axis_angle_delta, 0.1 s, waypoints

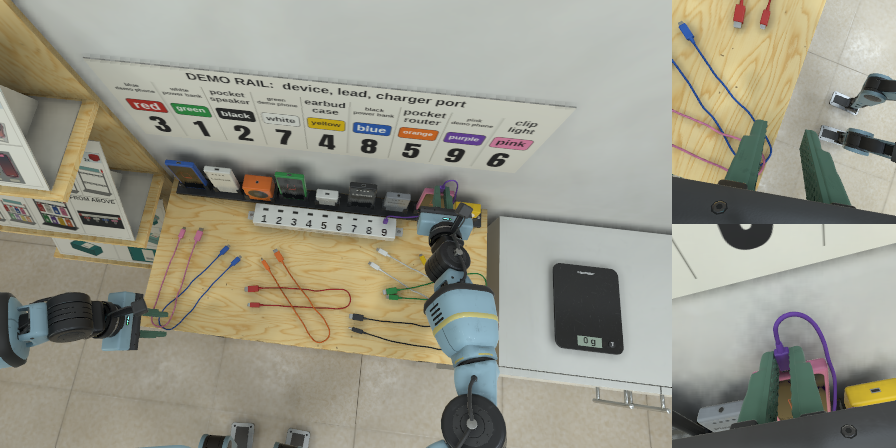R 787 -431 184, 91 0 -41, 0 -100 0, 11. L 415 159 158, 6 -40 -91, -99 -14 0, 30. Base. Camera 388 -232 1123, 30 4 -95, 12 -99 0

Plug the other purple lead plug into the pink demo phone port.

right position: 0.1 0.0 -1.5; rotation: 0.15 0.97 -0.20 1.1; gripper: 0.0
left position: 0.2 -0.1 0.0; rotation: -0.17 -0.94 0.29 0.3
base: 0.0 0.0 0.0
